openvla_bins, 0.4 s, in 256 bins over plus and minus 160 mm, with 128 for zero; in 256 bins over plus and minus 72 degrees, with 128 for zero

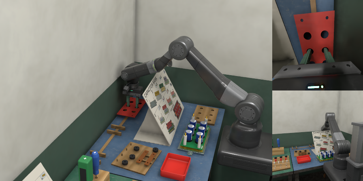R -21 86 2020, -2 90 43, -94 -16 29, 44. Base. Camera 1766, 2 -90 -43

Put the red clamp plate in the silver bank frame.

128 130 128 128 128 128 8 128 128 128
